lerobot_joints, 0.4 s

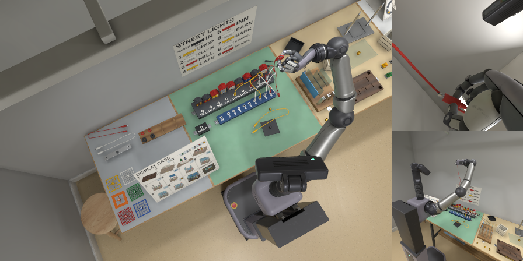R joints 151 48 75 53 4 -78 -133, 433 -174 795, 74 67 7, -68 74 0, 1, tips 14 28 91, 17 46 92, 6 38 53, -8 36 47. Torso joints 824. Base. Camera 81 234 1687, 28 -5 -96, -46 -88 -9
{"j1.pos": 150.7, "j2.pos": 48.4, "j3.pos": 75.0, "j4.pos": 52.6, "j5.pos": 4.0, "j6.pos": -77.6, "j7.pos": -133.2, "grip.pos": 1, "thumb_x.pos": 14.1, "thumb_y.pos": 28.3, "thumb_z.pos": 90.5, "index_x.pos": 17.2, "index_y.pos": 46.3, "index_z.pos": 91.5, "middle_x.pos": 5.7, "middle_y.pos": 37.5, "middle_z.pos": 52.7, "ring_x.pos": -8.4, "ring_y.pos": 36.1, "ring_z.pos": 46.9, "t1.pos": 824.1, "forward.pos": 0.0, "left.pos": 0.0, "turn_left.pos": 0.0}

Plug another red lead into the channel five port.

{"j1.pos": 150.8, "j2.pos": 48.4, "j3.pos": 75.0, "j4.pos": 52.9, "j5.pos": 3.9, "j6.pos": -77.4, "j7.pos": -133.1, "grip.pos": 1, "thumb_x.pos": 15.7, "thumb_y.pos": 39.0, "thumb_z.pos": 85.5, "index_x.pos": 17.6, "index_y.pos": 37.5, "index_z.pos": 86.3, "middle_x.pos": 5.7, "middle_y.pos": 37.5, "middle_z.pos": 52.8, "ring_x.pos": -8.4, "ring_y.pos": 36.0, "ring_z.pos": 46.8, "t1.pos": 824.1, "forward.pos": 15.8, "left.pos": -22.2, "turn_left.pos": -11.1}
